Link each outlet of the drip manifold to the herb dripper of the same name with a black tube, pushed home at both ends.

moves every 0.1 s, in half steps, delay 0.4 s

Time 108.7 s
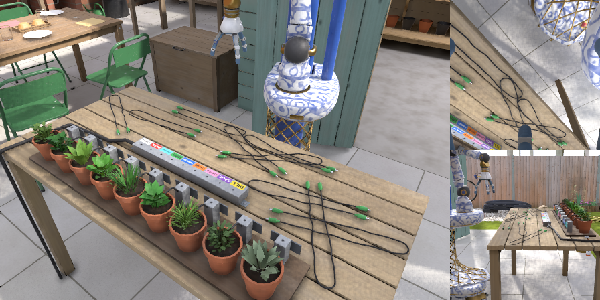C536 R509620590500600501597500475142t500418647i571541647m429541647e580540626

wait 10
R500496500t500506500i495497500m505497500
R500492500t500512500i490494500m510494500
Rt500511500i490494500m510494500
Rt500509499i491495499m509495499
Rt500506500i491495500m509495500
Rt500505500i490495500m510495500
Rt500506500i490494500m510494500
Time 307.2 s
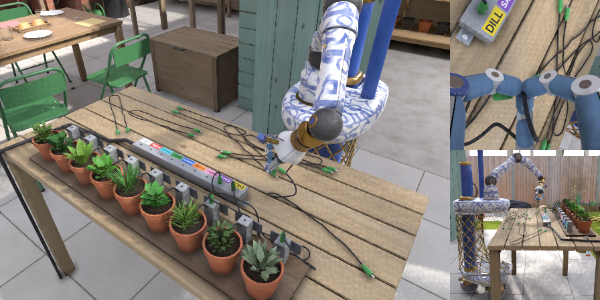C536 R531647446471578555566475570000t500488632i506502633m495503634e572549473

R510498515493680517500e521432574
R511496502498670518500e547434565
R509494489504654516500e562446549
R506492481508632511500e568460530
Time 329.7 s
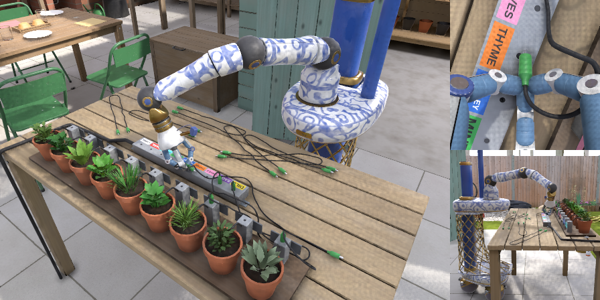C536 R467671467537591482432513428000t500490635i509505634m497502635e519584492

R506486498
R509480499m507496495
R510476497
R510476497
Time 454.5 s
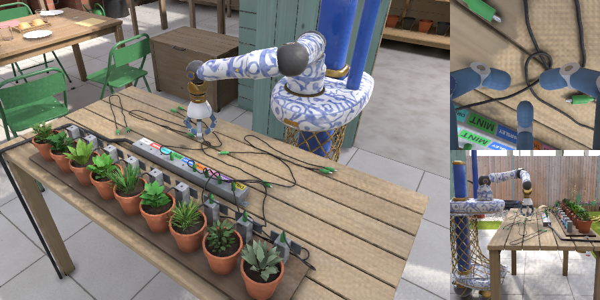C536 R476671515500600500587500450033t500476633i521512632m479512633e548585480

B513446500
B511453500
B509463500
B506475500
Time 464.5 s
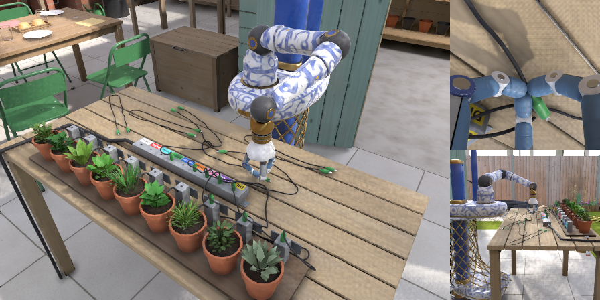C536 R527676461500600500592500461001t500493632i509506633m492502631e587586509

Ri496497497
hold
R499496498
R498478497498498501500
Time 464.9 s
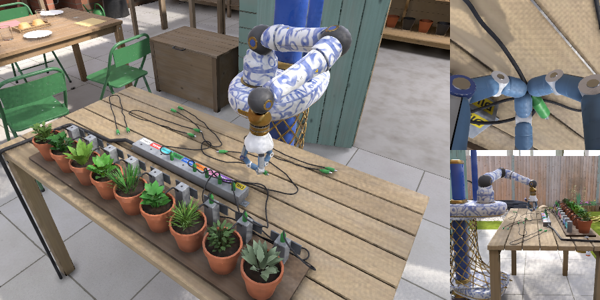C536 R525671463500600500592500461002t500493633i509506633m492503632e587583510

R491456494497494502500
R478434486489476505500
R465418478481456511500
R454418474478448518500e497458517
R448426468476444522500t500503498i495496497m504500498e494466512
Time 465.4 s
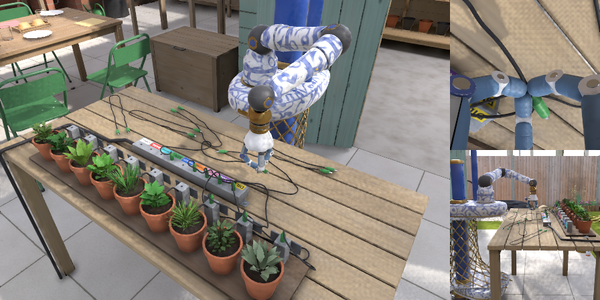C536 R524666462499600499593501463002t500493633i509506633m492503632e587580511

R444436464476442525500i495496496e489466508
R440442464478442528500t500504497i494495496m505499497e485470503
R442450463480444534500t500505497i493495495m506498497
R440456462480444537500t500505496m507498496
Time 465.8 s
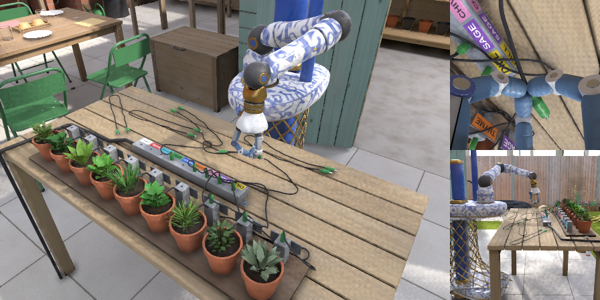C536 R515649455491598482600509499002t500493633i509506633m492503632e586570513

R438462461482444540500t500505496i492494494
R435470461483444544500e479496488
R436478459482446547500e480510482
R436482459485450550500e480522475
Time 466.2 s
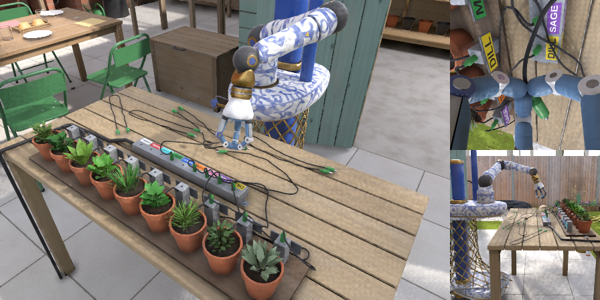C536 R502637447481590462586534538001t500494632i508506633m492502631e581564513

R435490458487452554500e482538468
R435500458488452558500e481564460
R436514459488456558500e484590457
R438528461489460560500
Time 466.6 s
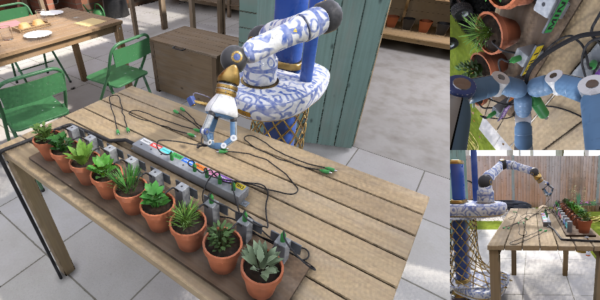C536 R487631437472577443548563561000t500494632i508506633m492502631e576565510

R443550462490466559500
R452568468492474550500
R470566482495484531500
R487550492
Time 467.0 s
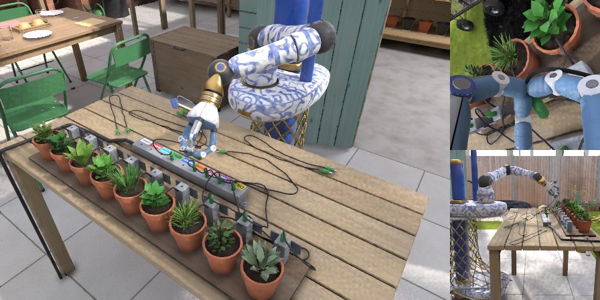C536 R473633428465559427495577564000t500494632i508506633m492502631e571583500

R497528500t500504497i494495495m506499497
R500510500497500500500t500503498i496496497m504500498
Rt500502499m503501499
hold
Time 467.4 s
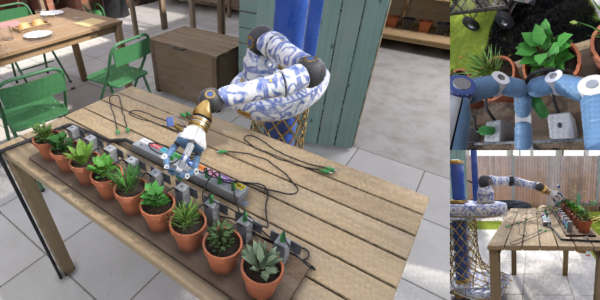C536 R465646423462548421468574560000t500494632i508506633m492502631e567603496

hold
hold
R499500506
R499502508
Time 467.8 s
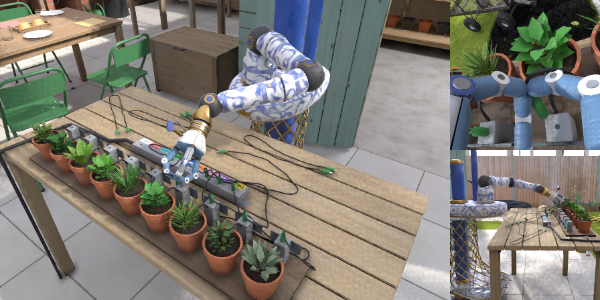C536 R465647423462547420469575559001t500493633i508506633m492502632e567605497

R497502510
R497504510
R497504510
R497504510
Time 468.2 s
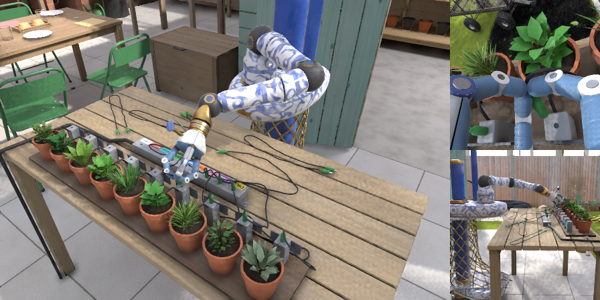C536 R465647424462547420469575559001t500493633i508506633m492503632e567605497

R499508506
R501510504
R501510502
R502508499
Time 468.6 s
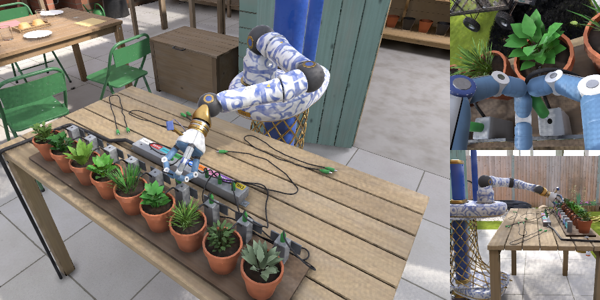C536 R465648426462547420469575559001t500493633i508506633m492503632e567606497

R500508497
R502508499
R502508499
R502508499
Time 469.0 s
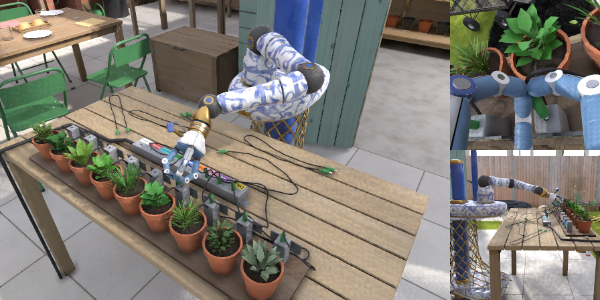C536 R465650427462547420469575559001t500493633i508506633m492503632e567607497

R502508499
R500498500t500503497m504500498
Rt500504497i494497496m505500498
hold
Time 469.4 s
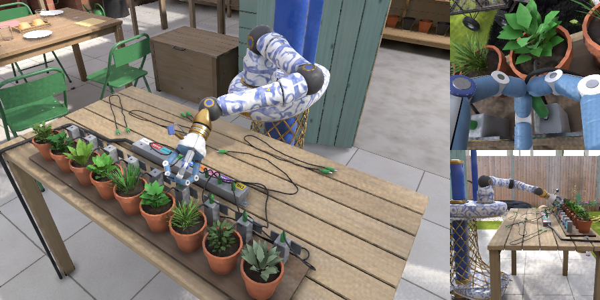C536 R465652426462547420469575559002t500493633i509506633m492502632e567608497

hold
hold
hold
R500502503t500503498i496497497m503501499
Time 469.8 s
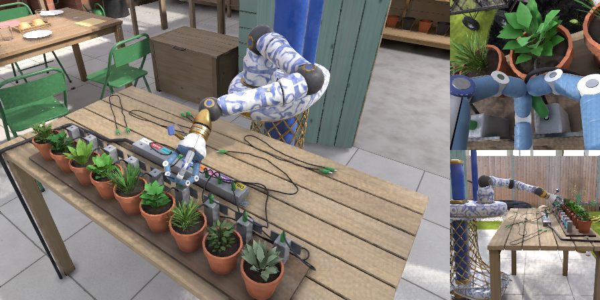C536 R465652426462547420469575559001t500493633i509506633m492502632e567608497

hold
hold
R500502500i495497497m504500498
Ri494496496m505500498
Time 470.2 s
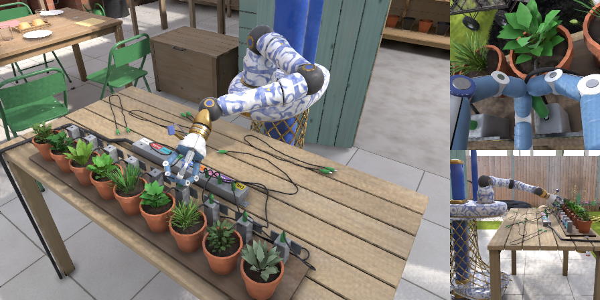C536 R465652426462547420469575559001t500493633i509506633m492502632e567608497

Rt500504497i493496495m505499497
R501502502503500500500t500505497m506499497
R501502502514500495500m505500497
R504502502526498489500t500504497i494496496m504500498
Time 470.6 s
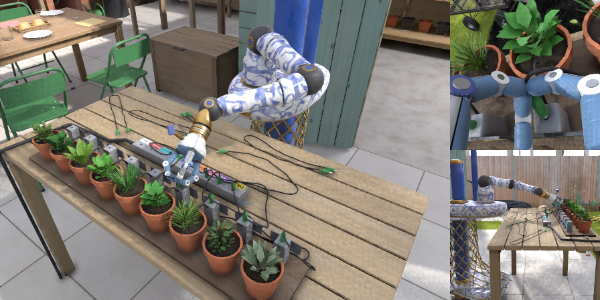C536 R465652426462547420469575559001t500493633i509505633m492502632e567608497

R503500505531498485500i494497496
R505500506534498486500t500503498i495497497
R503500505534498486500m504501499
R503500505534498486500i495498497
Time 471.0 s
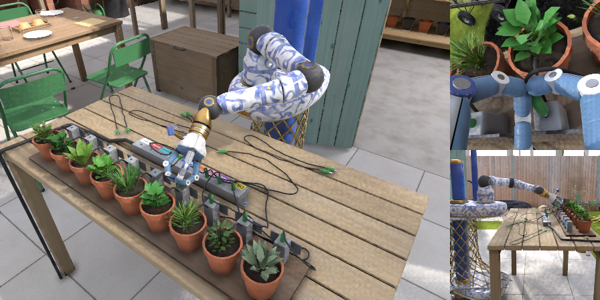C536 R465652426463553424470571564001t500493633i509505633m492502631e567606496

R503500505534498486500m503501499
R503502505531498485500
R502504506531498485500i495499497e460496492
R503506505534498486500
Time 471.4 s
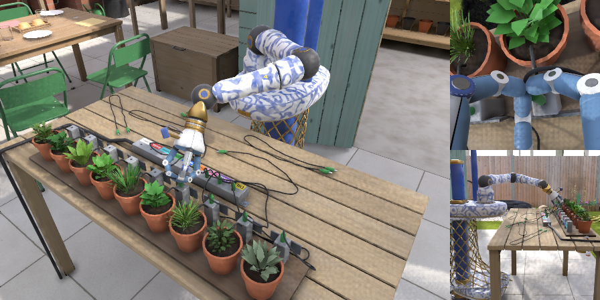C536 R467652428471574439476557579001t500493633i509504633m492502632e561594495

R503508505534498486500
R502508503533498484500
R501510502533498484500
R500512500533498484500t500503499
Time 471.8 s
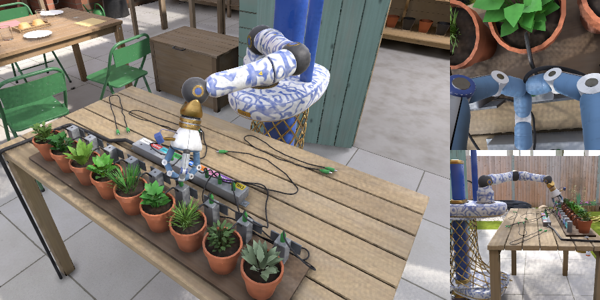C536 R467653430481589458481538590001t500493633i509504633m492502632e553590494

R500514500533498484500
R500516500529498486500
R501514502519498492500
R501512502i495499499
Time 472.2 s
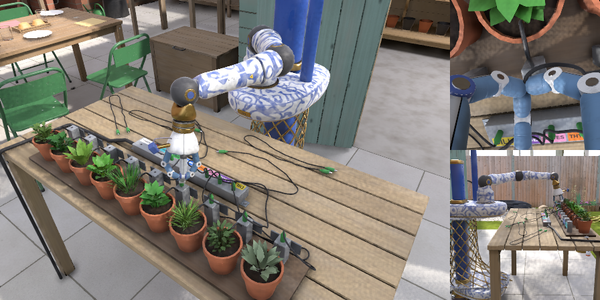C536 R468653431492598484483515597002t500493632i510504632m491501632e537590492

R503512500502500496500
hold
hold
hold
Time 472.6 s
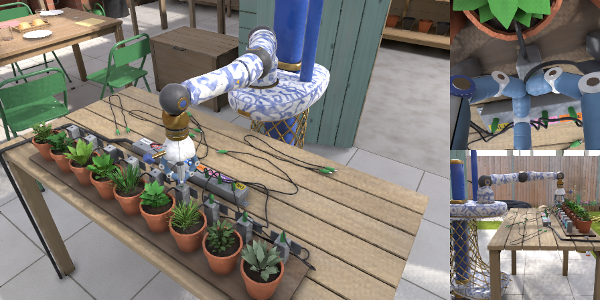C536 R468654431498600498482501598002t500493632i510504632m491501632e524593493

R503514500t500504498i493498497m506501497
R503516500t500508494i487494492m512497492
R503518500t500509494i486494491m513497491
R503520500m514497491
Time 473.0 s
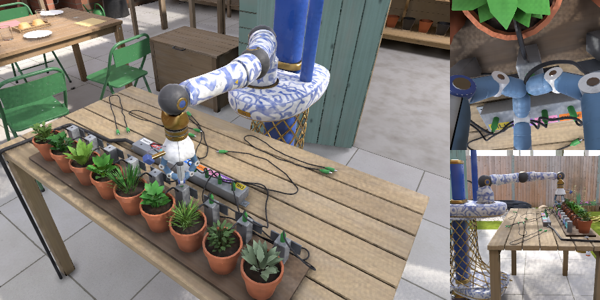C536 R468654431498600499483501598002t500493632i510504632m491501632e523593493

R503522500t500509494i485493491m514497491
R504524499
R504526499t500510494i484493491m515496491
R504526499i484492490m516496490
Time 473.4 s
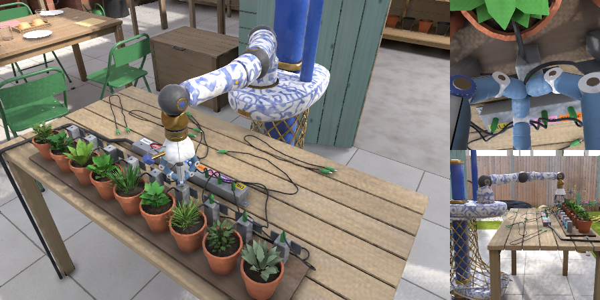C536 R468655432498600499483501598000t500495631i510504630m491500630e523593493

Rt500510493i483492489
Rt500510493m516496489
Ri482491488m517495488
Rt500511492
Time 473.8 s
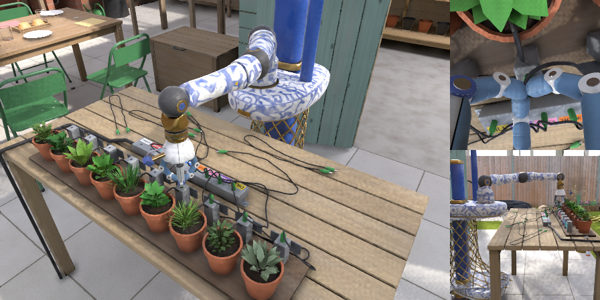C536 R467656432498600499483501598000t500496630i509504630m492500630e523593493

Rm517494487
R506514498t500504496i488494493m510497493
R504510499t500491500i501502499m497505499
R504504499t500482503i510507502m488510502
R504500499t500480504i512509503m487514503
R502496499t500486502i513509504m489511503
R500494500t500495500i510506503m495505502
R500490503i507504502m499501501
R503486505t500501500
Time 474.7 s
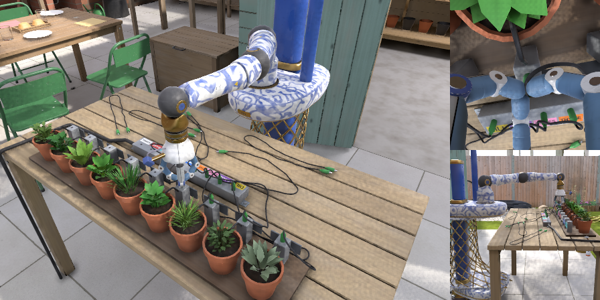C536 R468656432499600499482501598015t500484632i513507630m486505630e524593493

R509480509
R511474512i499499500
R512472516i496497499
R514470519
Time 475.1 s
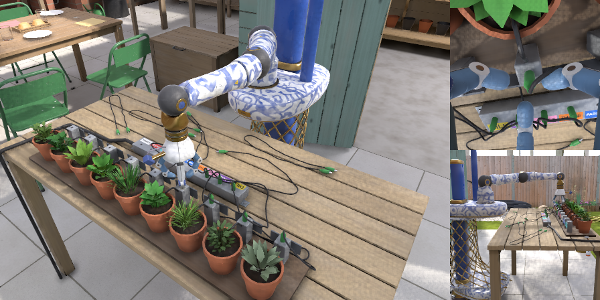C536 R468654432499600499483501598036t500475633i524515633m479513633e524592493

R523454528i497498499
R528442539e558470505
R523452532
R516470518
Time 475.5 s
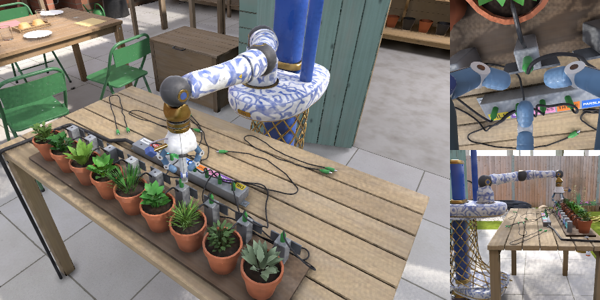C536 R470650434499600498483501598035t500476633i524514633m479512633e529589493

R506486508
hold
hold
hold
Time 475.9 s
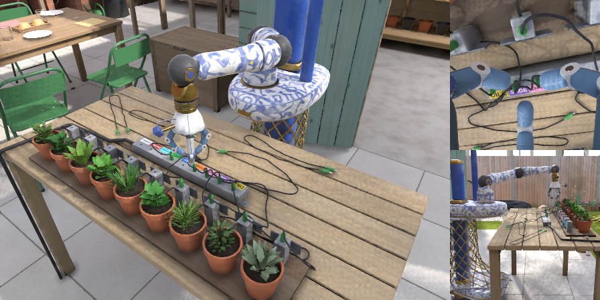C536 R475638441499600498483502598033t500476633i521512633m479512633e540582494

hold
R496500501496504498500
R489500498491510494500
R480500497485516489500e482478506
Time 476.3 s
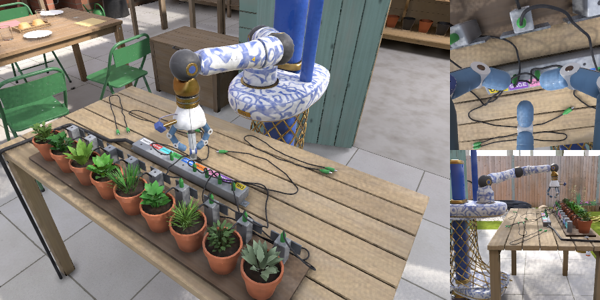C536 R476637442499600499482501598033t500476633i521512633m479512633e540582494

R473498497478522484500e473466510
R468496496473528480500e468460513
R464494494468534476500e463454517
R461490494463542472500e458444523
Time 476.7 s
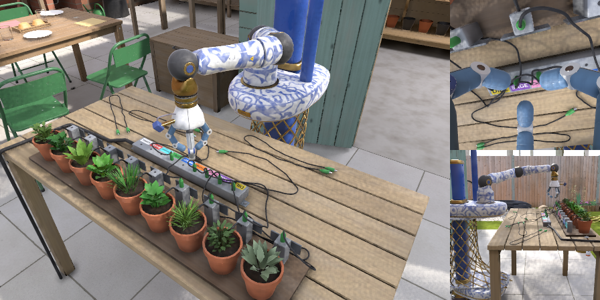C536 R474637442502600494488506599033t500476633i521512633m479512633e538580494

R461484494461548469500e455438530
R463476492460552465500e452434539
R465468493460556462500e451428548
R471460494460560458500e453424558
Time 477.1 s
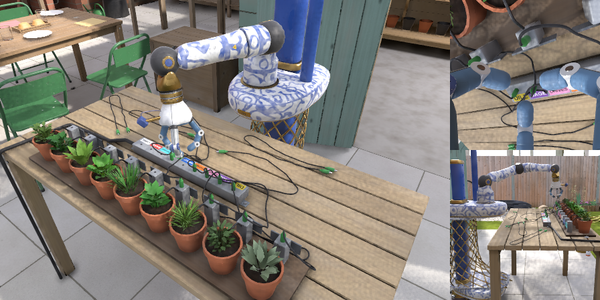C536 R467637440514595471513528595033t500476633i521512633m479512633e530570498

R482452496462560454500e457422568
R495442496465560451500e464420577
R508432497470560448500e476420586
R515426497474568443500e493422593
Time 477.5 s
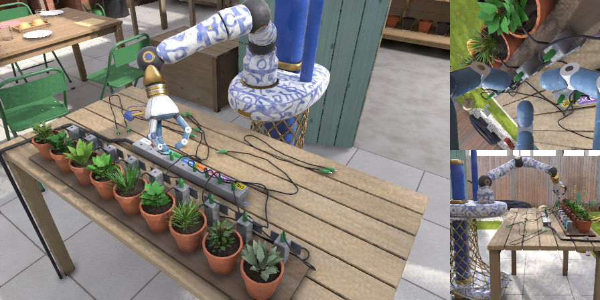C536 R460632437518579441553543573033t500476633i521512633m479512633e521559505

R507442500482586437500e518434580
R482486513494604433500e540456542
R459536532505610438500e553484502
R452562554510614441500e561502476
